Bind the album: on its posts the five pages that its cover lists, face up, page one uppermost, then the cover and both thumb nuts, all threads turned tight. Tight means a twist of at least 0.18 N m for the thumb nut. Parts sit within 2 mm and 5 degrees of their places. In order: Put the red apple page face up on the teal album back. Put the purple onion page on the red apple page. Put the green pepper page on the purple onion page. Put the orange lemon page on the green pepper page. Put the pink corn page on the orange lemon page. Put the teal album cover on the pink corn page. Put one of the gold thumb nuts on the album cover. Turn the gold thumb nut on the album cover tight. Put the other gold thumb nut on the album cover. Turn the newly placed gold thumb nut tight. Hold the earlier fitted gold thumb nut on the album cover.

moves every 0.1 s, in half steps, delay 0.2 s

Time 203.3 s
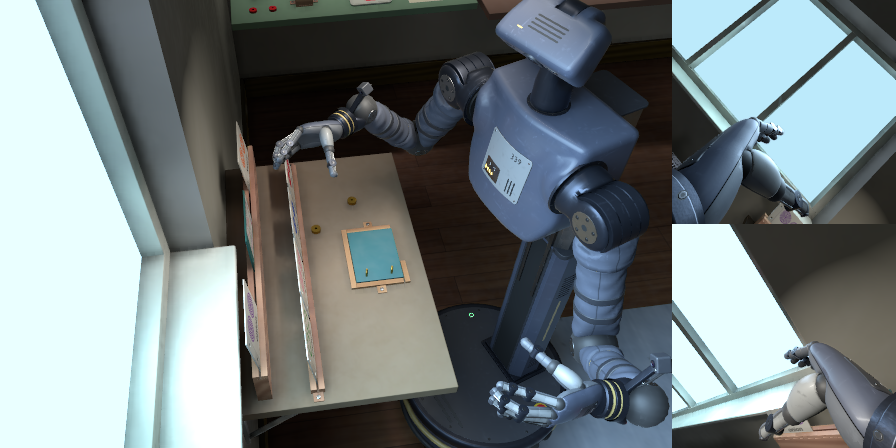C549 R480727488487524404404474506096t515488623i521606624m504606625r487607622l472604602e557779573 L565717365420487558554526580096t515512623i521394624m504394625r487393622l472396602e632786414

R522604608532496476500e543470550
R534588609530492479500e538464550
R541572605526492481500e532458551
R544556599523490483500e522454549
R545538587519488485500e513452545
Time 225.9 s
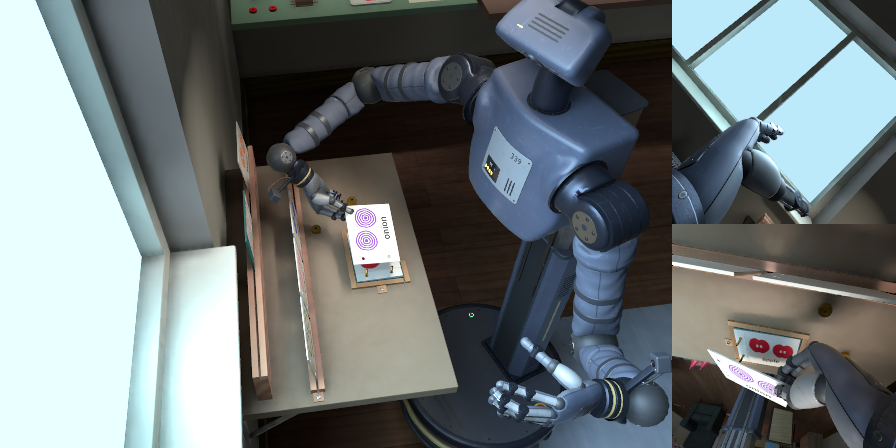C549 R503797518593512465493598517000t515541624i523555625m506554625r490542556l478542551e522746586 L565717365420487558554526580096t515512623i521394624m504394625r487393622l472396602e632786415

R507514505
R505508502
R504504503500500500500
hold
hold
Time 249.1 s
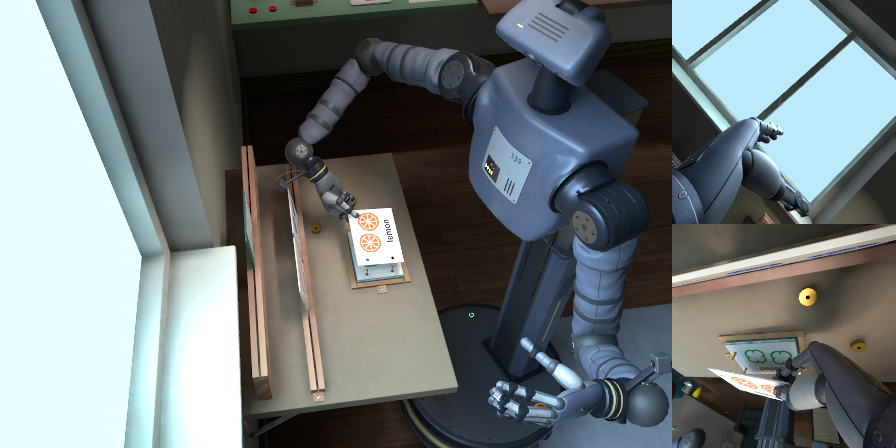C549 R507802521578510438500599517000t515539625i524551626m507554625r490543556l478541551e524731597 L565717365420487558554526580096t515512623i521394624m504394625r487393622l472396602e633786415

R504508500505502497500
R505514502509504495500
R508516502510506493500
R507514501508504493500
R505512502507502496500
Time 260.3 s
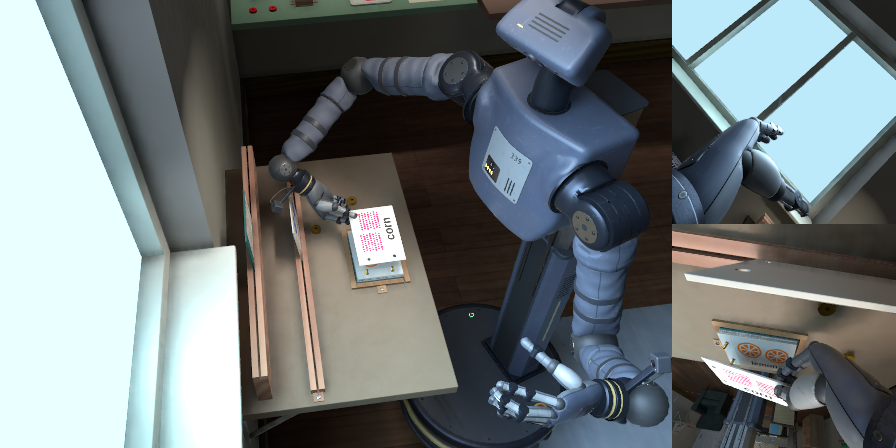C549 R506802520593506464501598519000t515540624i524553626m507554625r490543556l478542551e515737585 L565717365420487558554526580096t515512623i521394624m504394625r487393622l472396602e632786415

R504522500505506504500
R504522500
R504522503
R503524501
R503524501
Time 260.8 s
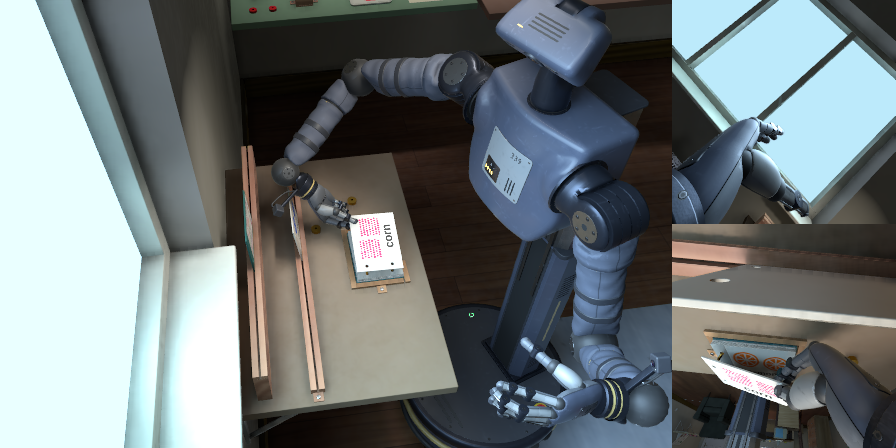C549 R506808520591509461500597523000t515540624i524553626m507554625r490543556l478542551e516739585 L565717365420487558554526580096t515512623i521394624m504394625r487393622l472396602e632786415

R504516500
R504506503
hold
hold
R504498500504500500500t502511496i499493497m499496498e482504476
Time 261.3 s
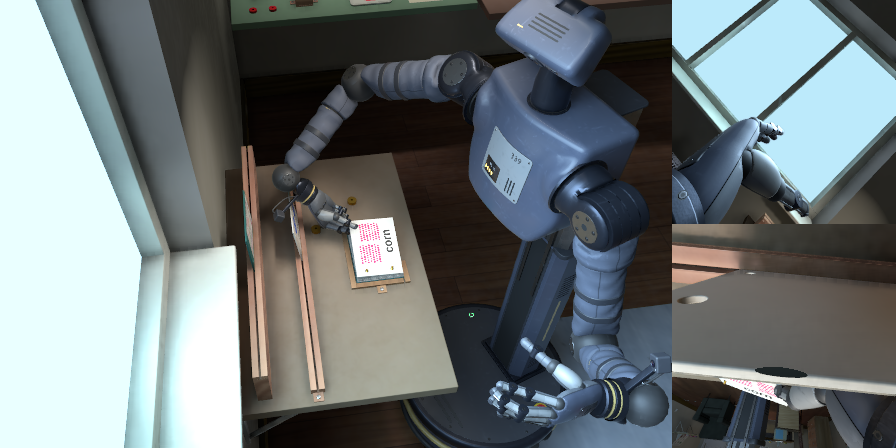C549 R506812519591509461500597523000t515540624i524553626m507554625r490543556l478542551e516741583 L565717365420487558554526580096t515512623i521394624m504394625r487393622l472396602e632786415

R504496500510504501500t501504499i500497499m500498499
R504496500511512508500t500499500i500501500m500501500
R505498502509520513500t500498500i500503500m500502500
R508500502511526517500t500497500i499504500m500504500
R509502504515528519500t500496500i499504500m500504500
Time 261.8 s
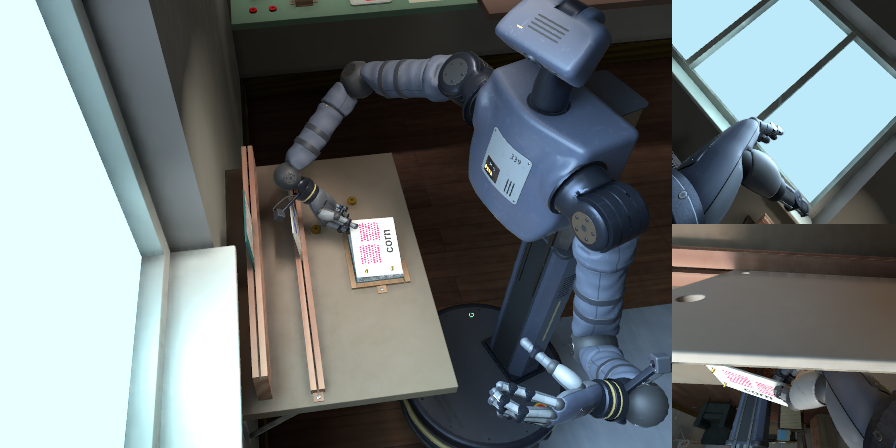C549 R506812519590513458499596529000t515539625i524553626m507554625r490543556l478542551e515739585 L565717365420487558554526580096t515512623i521394624m504394625r487393622l472396602e633786414

R509502504515528519500t500493500i499509500m500508500r500498504l500499501
R508502502513528520500i500507500r500499503l501498505
R508502502513528520500r500498507l500499504
R511502503515530519500r500499504l500499503
R511500503515530519500r500500504l500500502
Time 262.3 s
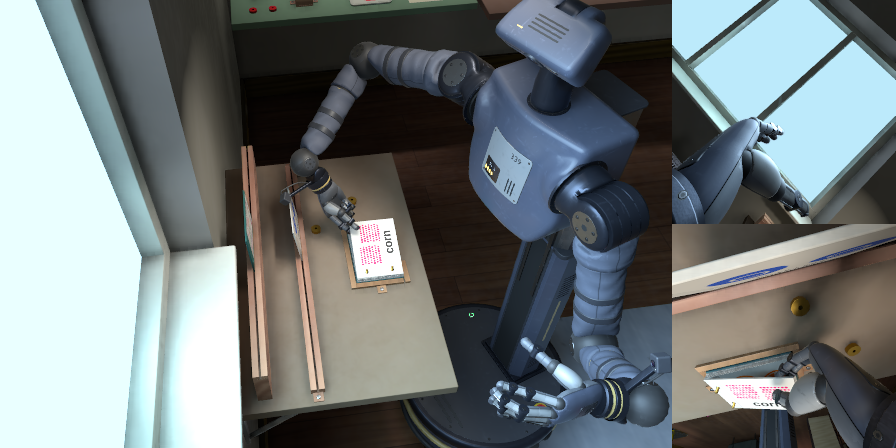C549 R507813519572534440492591541015t515532625i523562626m507563625r490542558l478540553e521731595 L565717365420487558554526580096t515512623i521394624m504394625r487393622l472396602e632786414

R510500501513528520500r500500502
R509502500513528520500r500500502l500500502
R510504501515528519500r500500502
R508504502514526517500r500500502l500500502
R506504503510522515500r500499501
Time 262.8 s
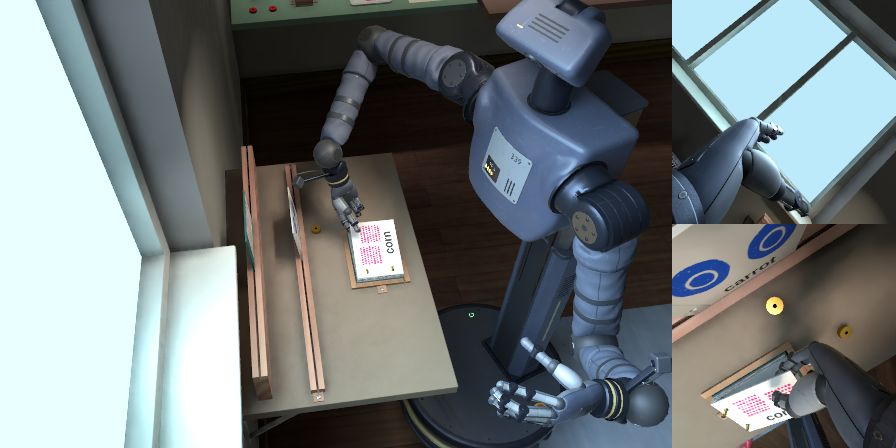C549 R508813519545554429489582556018t515531625i523564626m507565625r490541564l478540557e526724601 L565717365420487558554526580096t515512623i521394624m504394625r487393622l472396602e632786414

R501504515507514508500r500499501l501500501
R495506528502506504500m500499501
R492506532l501499501
R495504532m500499500
R494496531
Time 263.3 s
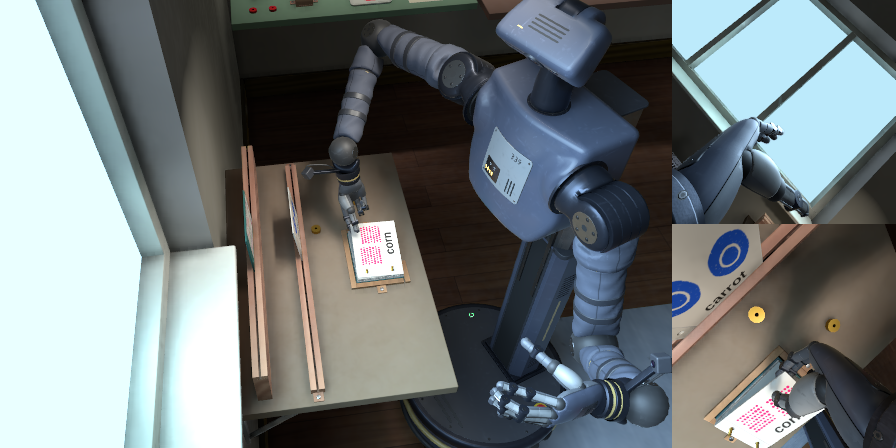C549 R507814521527564428490576564018t515531625i524564626m507564625r490540566l479540559e529721603 L565717365420487558554526580096t515512623i521394624m504394625r487393622l472396602e632786414

R493480529i500499500
R489452522499494507500m500499500
R485426515497488515500
R482420505496482522500
R478422498495478528500
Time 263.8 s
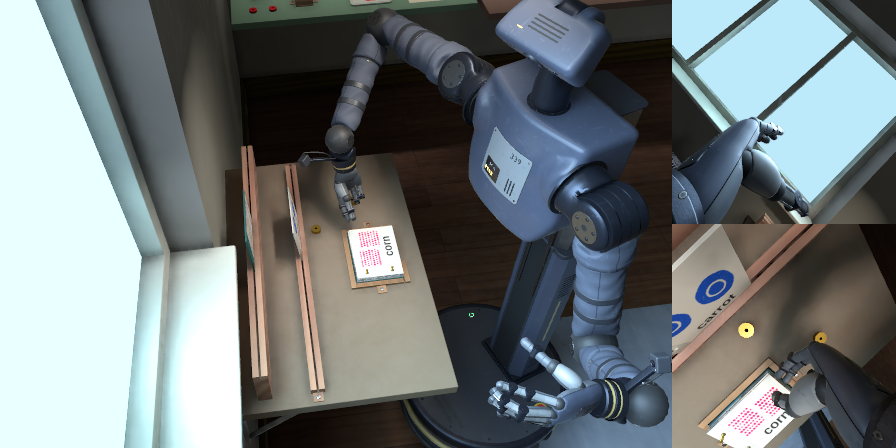C549 R504809529527564428487576563018t515531625i524563626m507563625r490540566l479539560e533714607 L565717365420487558554526580096t515512623i521394624m504394625r487393622l472396602e632786414

R477424495493478529500
R475426495493478529500
R472430495493478529500
R469434494493478529500
R465440494493476529500
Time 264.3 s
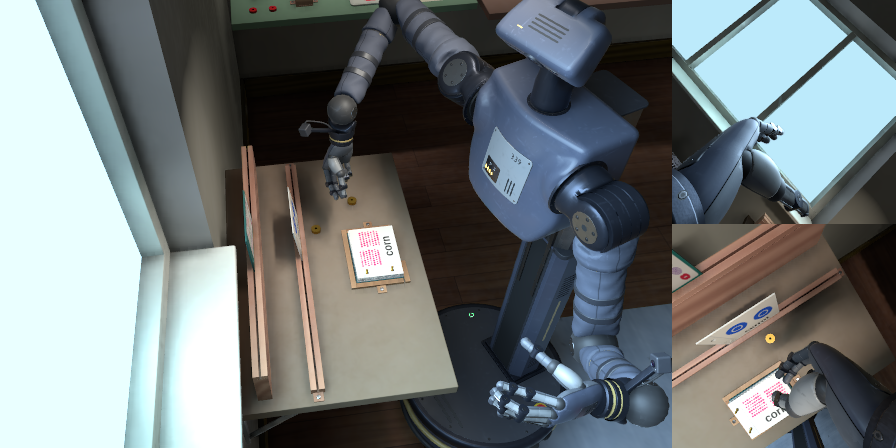C549 R498787528524567430457572554017t515531625i523563626m507563625r490540566l479539560e541702612 L565717365420487558554526580096t515512623i521394624m504394625r487393622l472396602e632786414

R459448492493476529500
R454456491493478529500
R449464489493478529500
R443472488493478529500
R439478488493478529500
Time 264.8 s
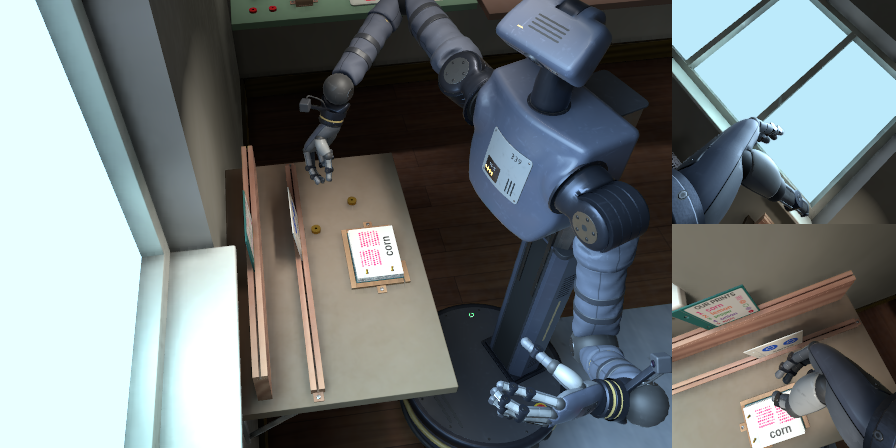C549 R486771526521569431428559537017t515531625i523563626m507563625r490540566l479539560e545698613 L566717365420487558554526580096t515512623i521394624m504394625r487393622l472396602e632786414

R434484488491478530500
R429492486491478530500
R426498485494478531500
R425500484494478531500
R423500485493478529500
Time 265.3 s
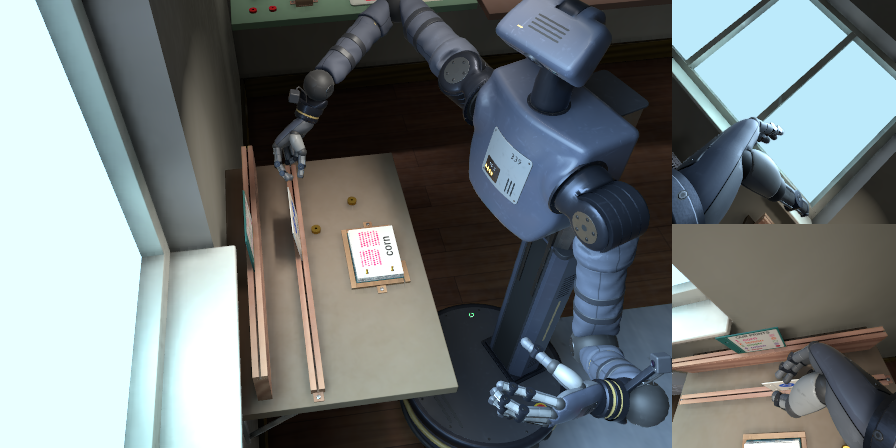C549 R468765522517570430409538516017t515531625i523563626m507563625r490540566l479539560e540703611 L566717365420487558554526580096t515512623i521394624m504394625r487393622l472396602e632786414

R426500485493480529500e438554461
R431500485495480528500
R438498486495482525500
R457502492496488518500
R476502497498492513500
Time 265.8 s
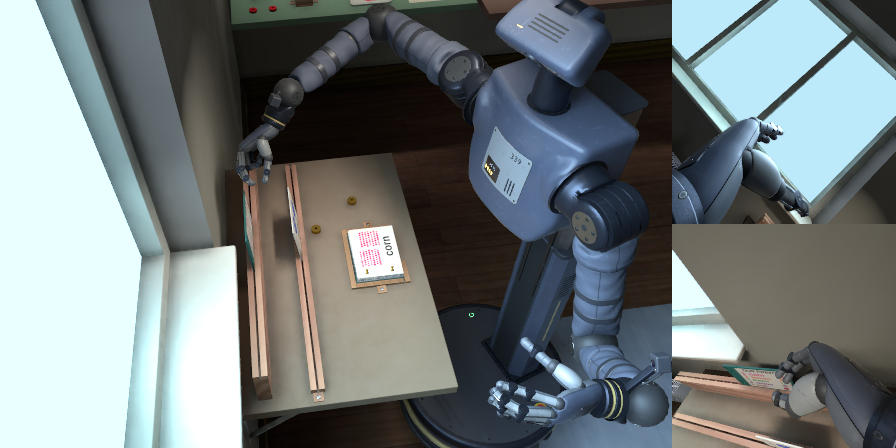C549 R446764517513570429401512494017t515531625i523563626m507563625r490540566l479539560e529713605 L565717365420487558554526580096t515512623i521394624m504394625r487393622l472396602e633786414

R493500499
R501500502499500503500
R504500503
hold
hold
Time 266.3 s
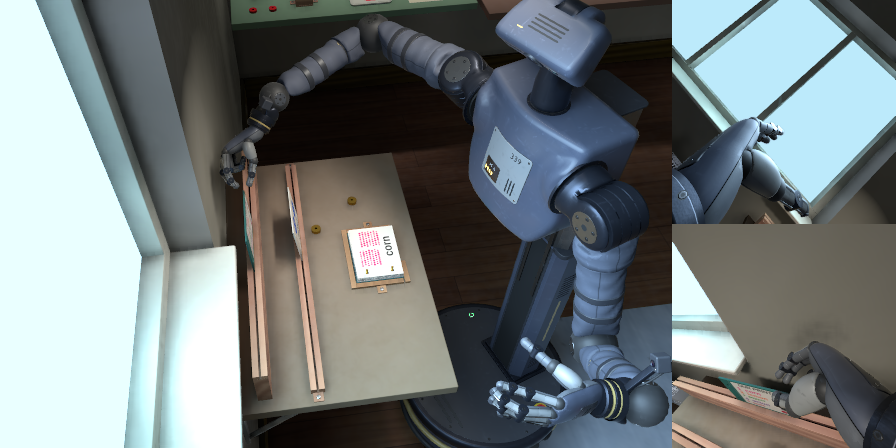C549 R439764515511569429401503487017t515531625i523563626m507563625r490540566l479539560e525717602 L565717365420487558554526580096t515512623i521394624m504394625r487393622l472396602e633786414

hold
R505500504
hold
hold
R504502503
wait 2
R502512499
R502524495
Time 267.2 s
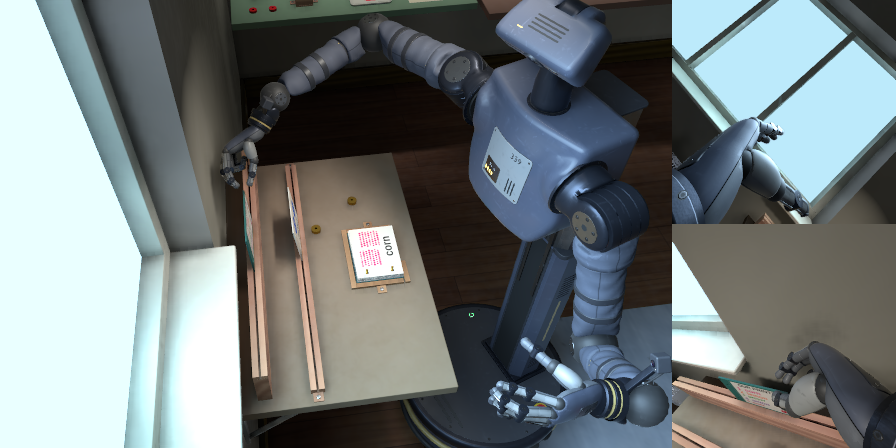C549 R439764516511569429401503487017t515531625i523563626m507563625r490540566l479539560e526717602 L565717365420487558554526580096t515512623i521394624m504394625r487393622l472396602e632786414

R503540489
R503550489t500505500i500494500m500496500
R504546491t500506500m500495500
R503532494i500493500m500495500
R504516498t500505500i500493500m500495500
